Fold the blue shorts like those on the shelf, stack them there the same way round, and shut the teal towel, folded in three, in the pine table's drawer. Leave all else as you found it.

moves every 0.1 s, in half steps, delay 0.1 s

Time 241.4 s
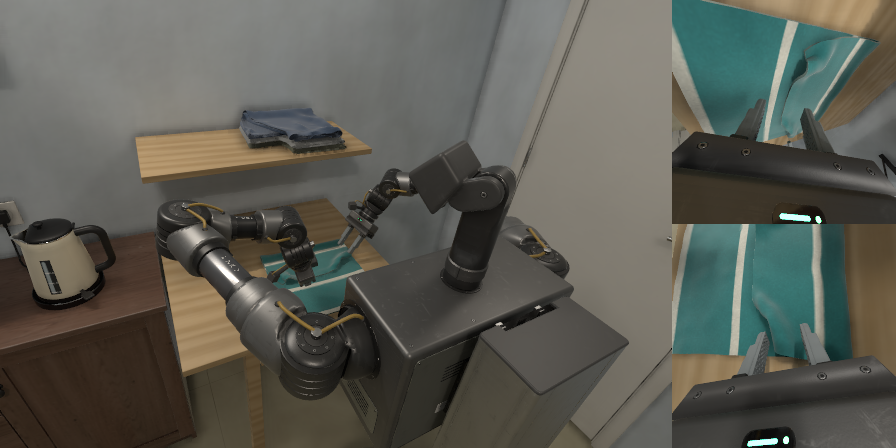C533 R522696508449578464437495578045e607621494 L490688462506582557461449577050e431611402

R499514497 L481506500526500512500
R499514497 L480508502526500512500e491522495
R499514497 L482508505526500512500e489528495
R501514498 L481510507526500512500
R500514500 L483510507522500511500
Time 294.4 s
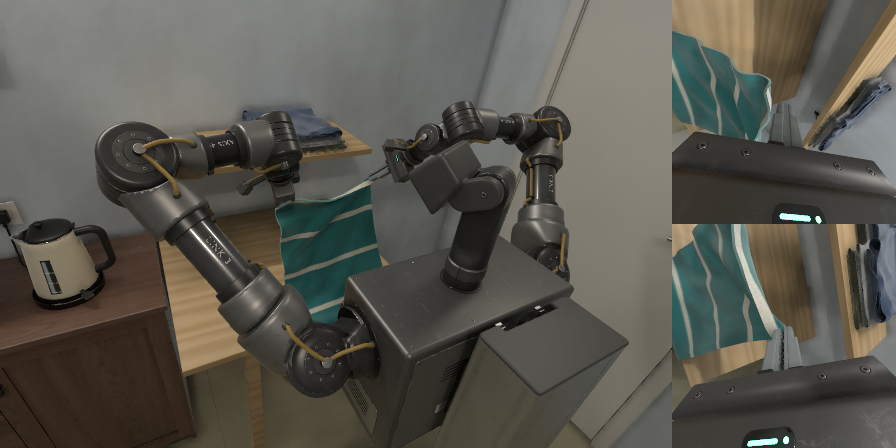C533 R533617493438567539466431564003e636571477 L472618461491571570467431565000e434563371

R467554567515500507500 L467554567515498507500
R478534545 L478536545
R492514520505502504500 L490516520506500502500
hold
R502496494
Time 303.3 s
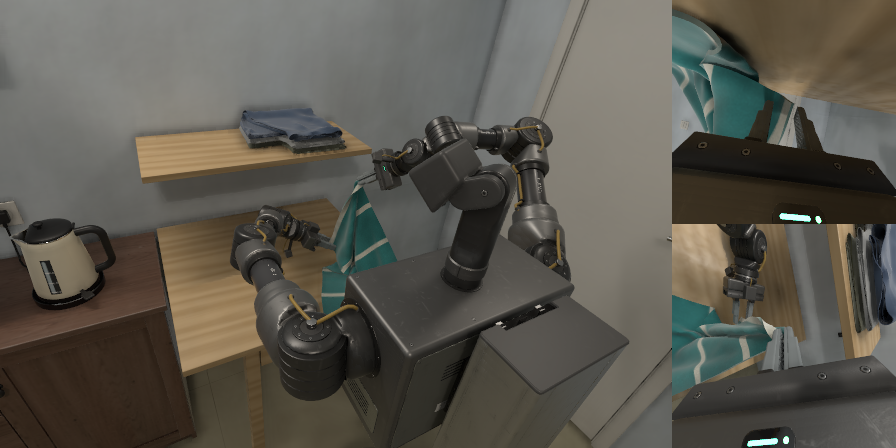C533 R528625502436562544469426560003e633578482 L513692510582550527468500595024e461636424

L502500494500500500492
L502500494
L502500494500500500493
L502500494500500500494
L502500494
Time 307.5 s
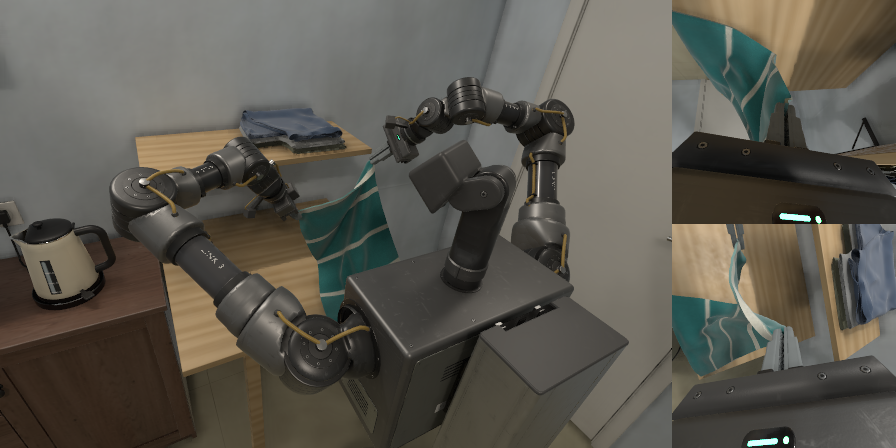C533 R534600489441573533464439570003e635562471 L483636469536580548458468585003e427580381

R505452483493500496500 L488410463502492520500
R506452481492500498500 L491410462502492521500
R507454479492500498500e498466466 L493410460500490521500
R509456478493500496500e502460459 L496412459500490521500
R511460478493500496500e501464463 L498414458500492521500
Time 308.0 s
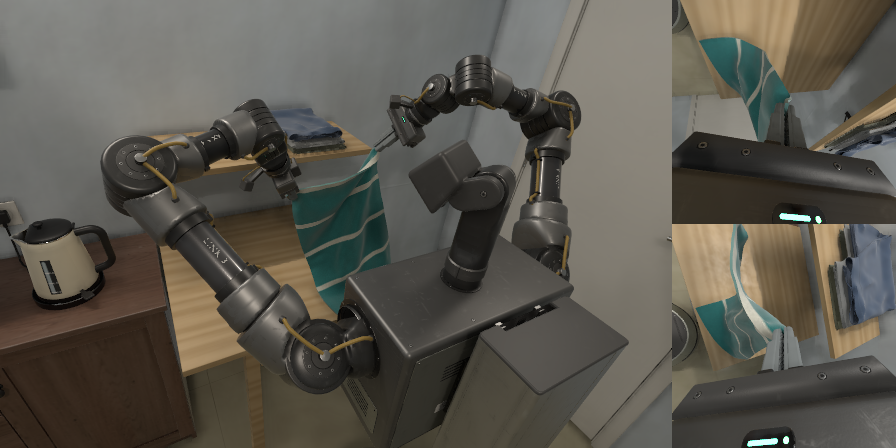C533 R536589485443577529462444574003e634554464 L481615460519584550458461582003e435564373

R510462476493500496500 L500418458502492521500
R510470474492500498500 L503426457502492520500
R511476472492500498500 L507430458500492519500e554436454
R515480465492500498500 L510432453498494514500e557436444
R520482456495500496500e513482471 L517432447497496510500e549444444
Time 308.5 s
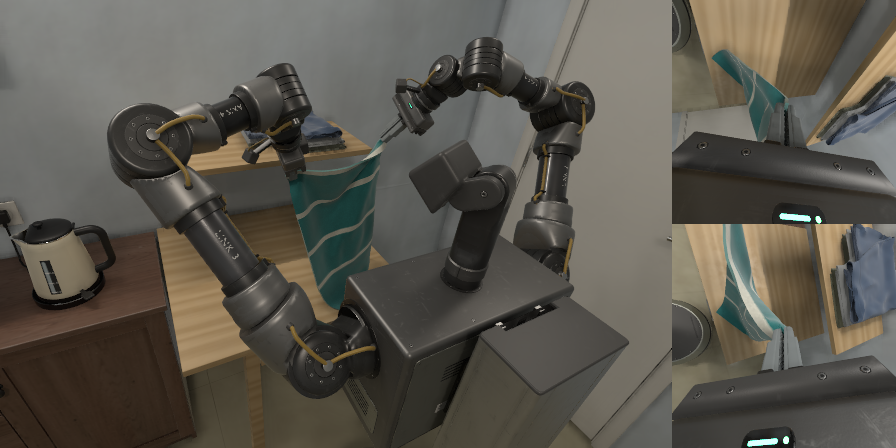C533 R538582479445580524461450577003e635550459 L482597450502586551459454579003e447548363

R525486445495500496500e526478464 L521436438496496505500e535460448
R528488437e530480463 L521436431e532466449
R531488432494500498500 L522440429495498503500e536466444
R534490431494500498500 L526446431495498503500e543466436
R536492432495500496500 L527456433495498503500e542468440
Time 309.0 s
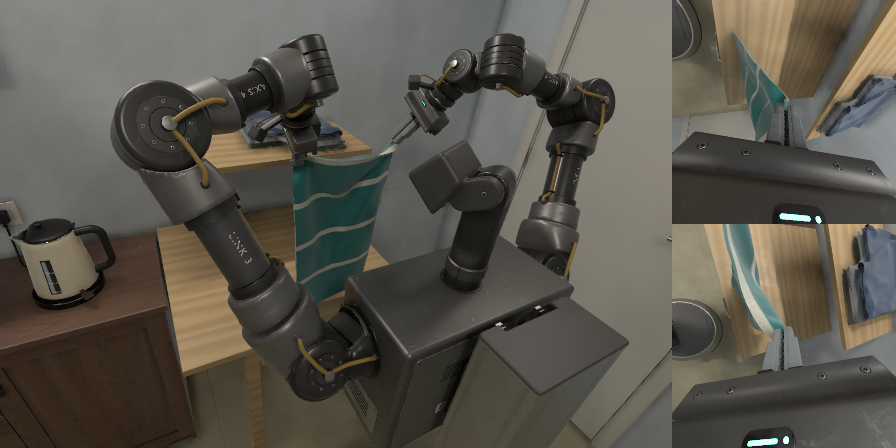C533 R545578465447582521460453579003e642546451 L487582435498587549459455579003e456539350

R533496435495500496500 L526466437495498503500
R527500441493500496500 L522482444494498500500
R521508452491500495500 L517496451492498500500
R519520460491498495500 L515512459490500497500
R518532464491498495500 L516520461490500497500
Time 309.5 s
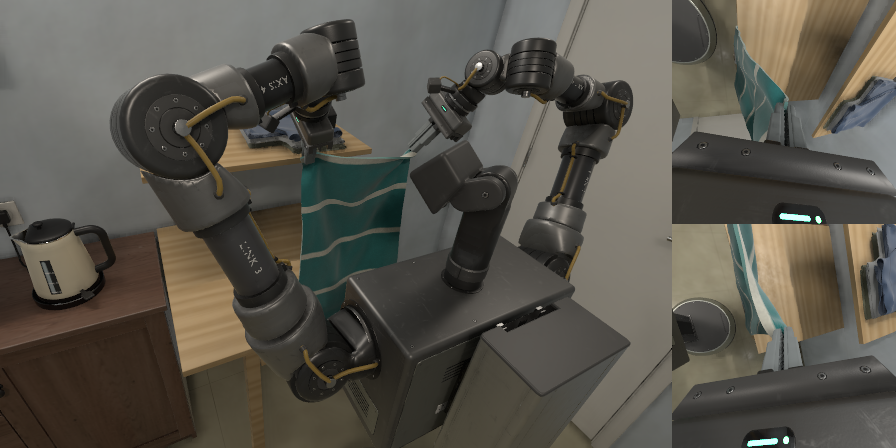C533 R552578451449584518459458581003e646546449 L493576421496590544458458581003e460536342

R517540465489500495500 L519530466491500495500
R513542471491500495500 L515532471493500496500
R511536478492500498500 L511532478493500496500
R507528485494500498500 L506526487
R504516493 L504516493496500499500
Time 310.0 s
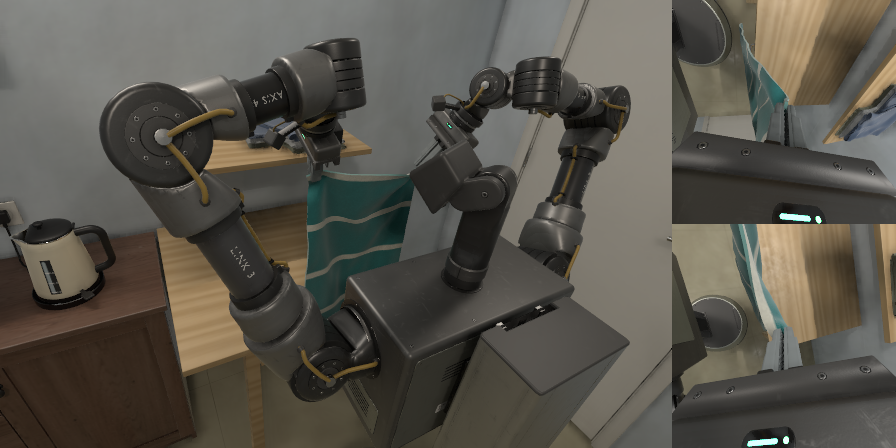C533 R556587445452587512457464583003e649549452 L497583414499592539457465583003e456538342

hold
hold
hold
hold
hold
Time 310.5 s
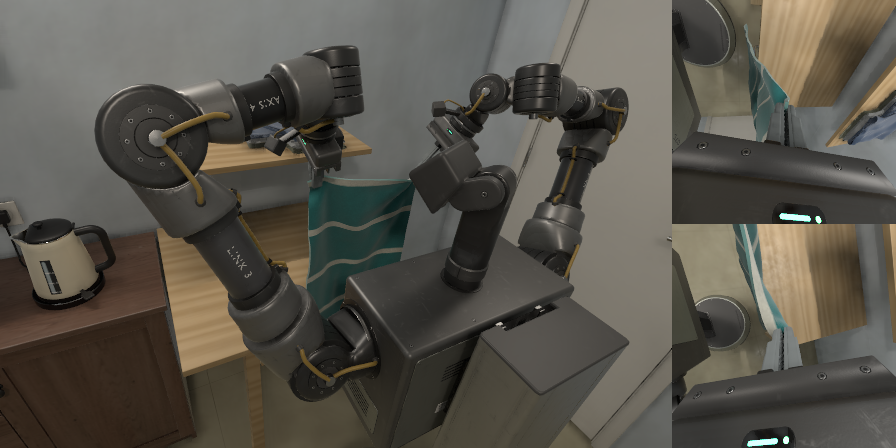C533 R557589444452587511457465584003e649549452 L497585414499593538457466583003e456539342

hold
hold
hold
hold
L500500500
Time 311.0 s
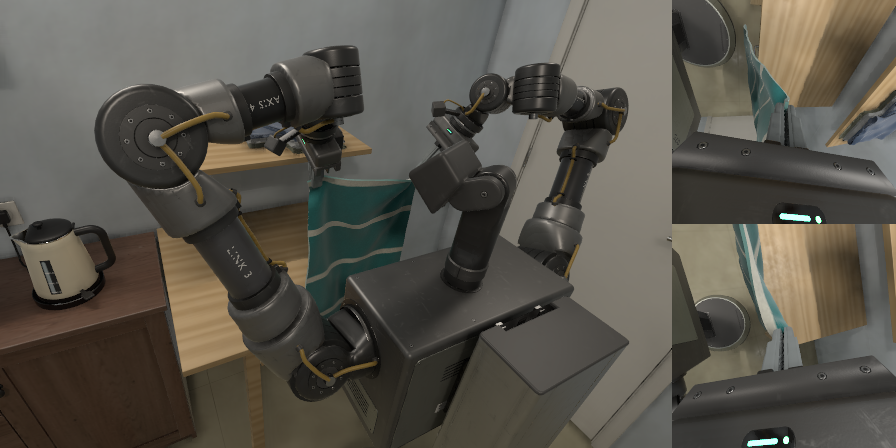C533 R557589444452587511457465584003e649549452 L497585414499593538457466583003e456539342

hold
hold
hold
hold
hold
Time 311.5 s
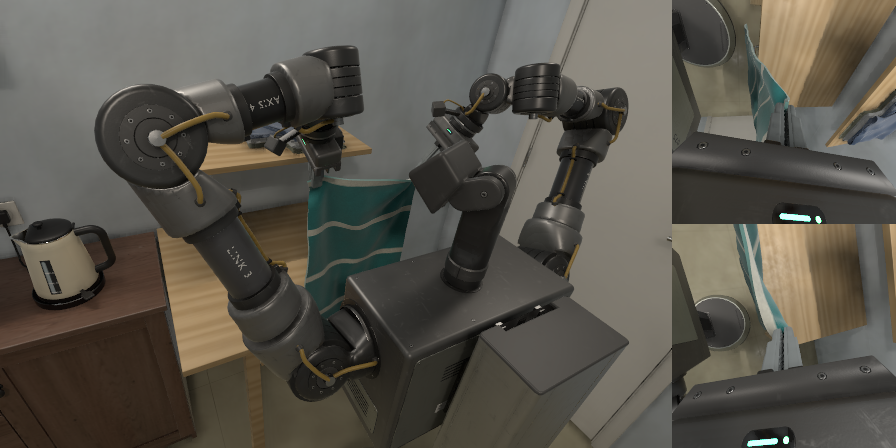C533 R557589444452587511457465583003e649549452 L497585414499593538457466583003e456539342

hold
hold
hold
hold
hold
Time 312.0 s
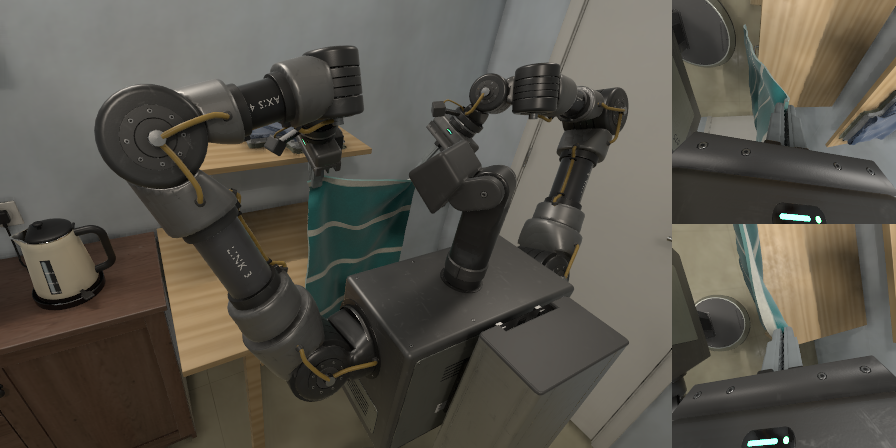C533 R556589444452587511457465583003e649549452 L497585414499593538457466583003e456539342

hold
hold
hold
hold
hold
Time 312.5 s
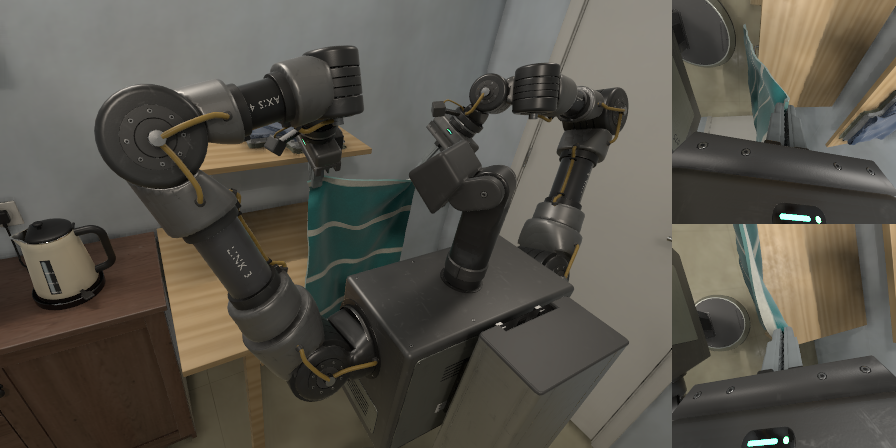C533 R556589444452587511457465583003e649549452 L497585414499593538457466583003e456539342

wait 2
R500500500 L500500500
R499506502 L499506502
R496516505502500501500 L497516503
R495526511 L493526510502502501500e485510502
R493532517503500503500 L489532515504502501500
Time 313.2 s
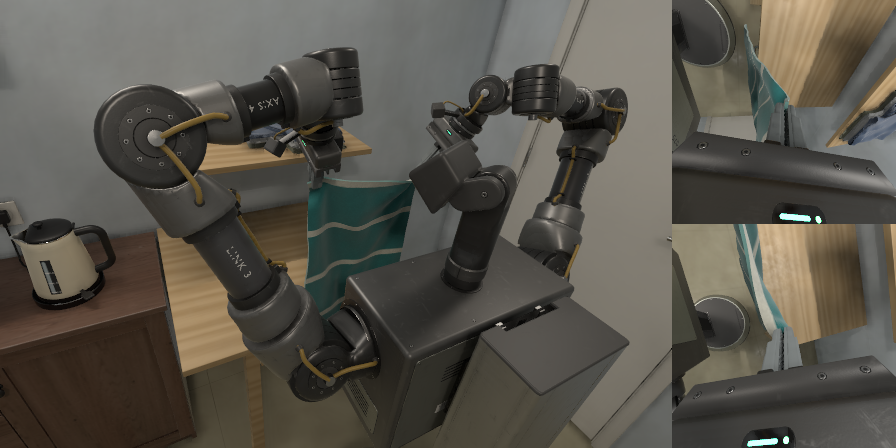C533 R556590445452587512457465583003e648550454 L497587414499593538457465583003e454539343

R490534524505500504500 L485534522506500502500
R488534532507500504500 L482534530508500502500
R483528541510500503500 L480530538510500503500
R479524548511500505500 L475526547513500506500
R474520557513500506500 L470520556515500507500
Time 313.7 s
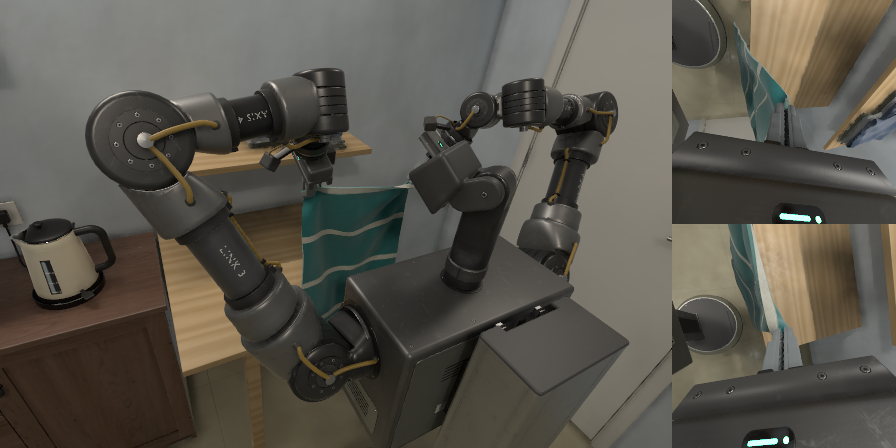C533 R553598452449585517458459581003e647554459 L493594421498590543458460581003e450542347

R470516562515500507500 L467516565515500507500
R468514570517500507500 L467516573515500507500e492510533
R465516573517500507500 L466518575517500507500
R465520573514500509500 L466520575517500507500
R465524571514500509500 L467524573517500507500
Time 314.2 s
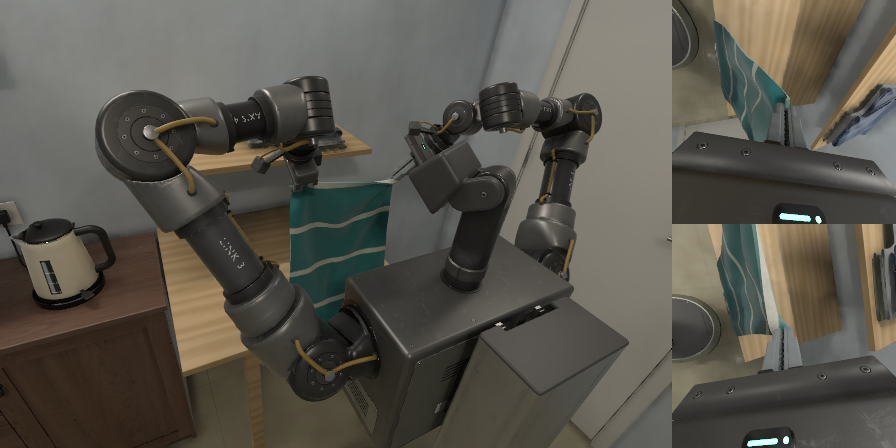C533 R545602467445579526461448576003e642558465 L485599437493584553461448576003e447545355

R465530571517500507500 L465530573517500507500
R467536572517500507500 L465538573517500507500
R466542569515500507500e482532532 L465544573515500507500e486526544
R466548569514500509500e483536535 L464550575515500507500e486528546
R466552569514500509500 L465552573517500507500
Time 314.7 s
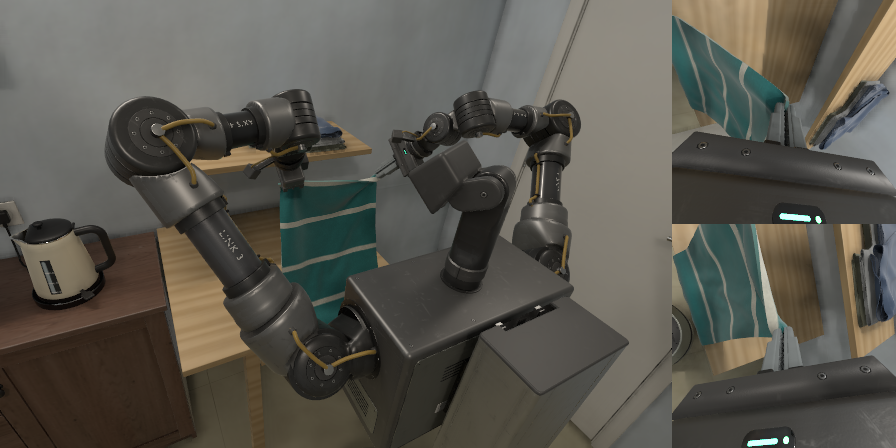C533 R536611484440573534464438569003e637566473 L476608454488577563464438570003e444552366

R468554570514500509500 L467556573517500507500
R467556572515502507500 L467558573515500507500
R465556571515500507500 L465558573513500506500
R466558569515500507500 L465558571513500506500
R468560570513500506500 L465562571513500506500e487550550
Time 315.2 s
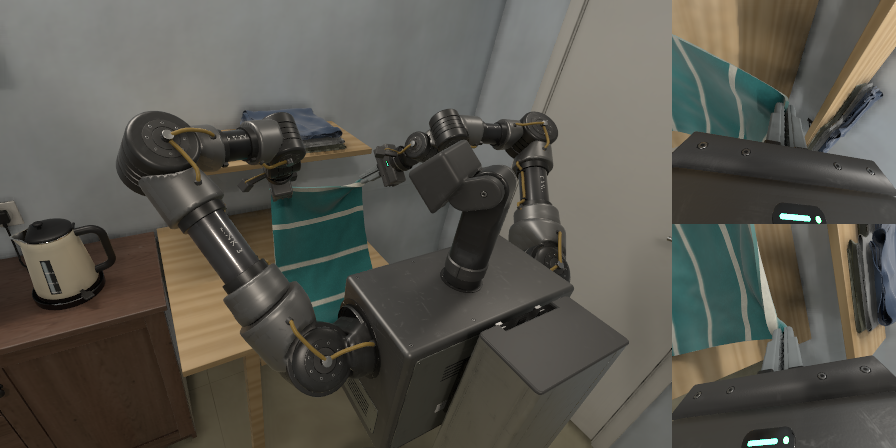C533 R528624500436565542468428562003e632578482 L467621471484569570468429562003e439562379

R468562570510500507500 L467564573513500506500e487554548
R467564572510500507500 L467566573513500506500e487558548
R467568572511500505500 L467568572511500505500e486564546
R466566569511500505500e478560525 L468568570511500504500e486564544
R467566565511500505500e479558521 L469568566511500504500e489564541
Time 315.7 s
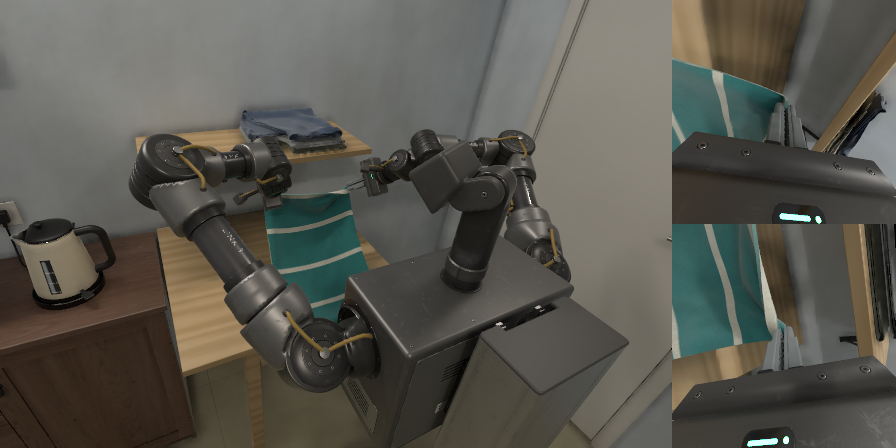C533 R519639517434558547471422555003e626593489 L458637488480562576471422556003e436576390

R468564561510500507500 L470568564511500504500e490566539
R471566560509500505500 L472568563509502505500e494566538
R473566559505500504500 L472568563e499564537
R472566556503500503500 L473570561504500501500e503562537
R473566554503500503500 L473570559504500501500e508560536
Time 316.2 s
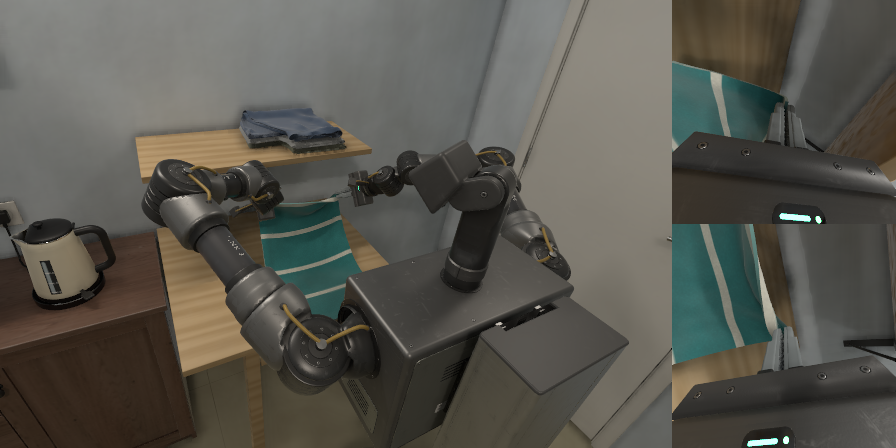C533 R512655532432553550473418551003e620606493 L451653503479557580474418551003e435591400

R473564552 L475570555
R474562551 L477566554504502501500
R477558547503500503500 L477562547504500501500
R478554543 L479556546
R481548540 L483550541
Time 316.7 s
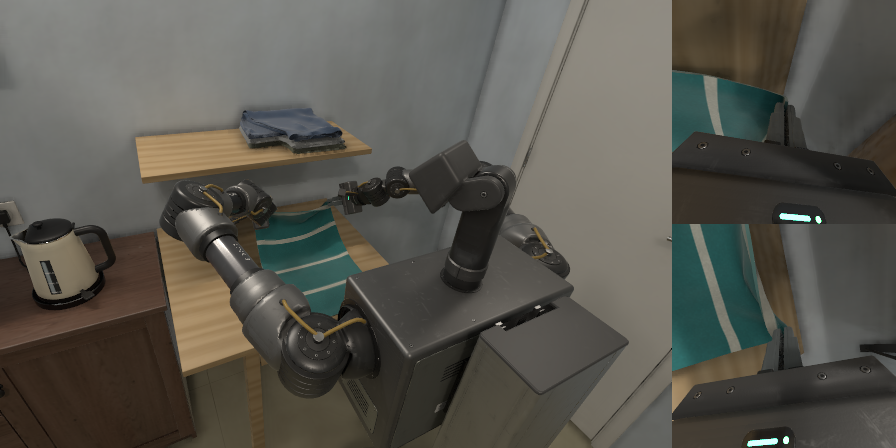C533 R506671544432552551474417549003e612618494 L444669516478555581475417550003e437605408

R481542536500500500500 L486548540
R484540533 L485544535501500498500e525538529
R484538531498500499500 L484542533499500497500
R486536531498500499500 L484538531
R487534529 L489536530498500499500
